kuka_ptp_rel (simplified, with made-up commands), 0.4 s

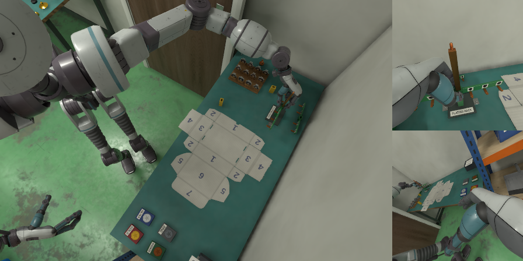R joints 75 90 -86 124 143 -44 -14, 370 -246 176, -60 67 -44, 80 55 -24, 119, tips 21 -14 152, 30 130 154, 6 130 155. L joints -37 62 55 80 106 -42 -3, 404 892 121, 26 -34 -90, -81 -59 -1, 2, tips 22 -42 153, 24 -73 155, 9 -56 78. Torso joints 481. Base. Camera 656 248 1183, -30 16 -94, 47 88 0

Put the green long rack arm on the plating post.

R: PTP_REL {A1 0.02, A2 -0.05, A3 0.02, A4 0.00, A5 -0.07, A6 0.02, A7 0.12}
L: PTP_REL {A1 2.20, A2 0.05, A3 -3.23, A4 -1.37, A5 0.69, A6 1.15, A7 -1.59}
L: GRIP(0.3)
L: SET_thumb({thumb_x -2.2, thumb_y 15.4, thumb_z 4.6})
L: SET_index({index_x -2.2, index_y -15.7, index_z 5.5})
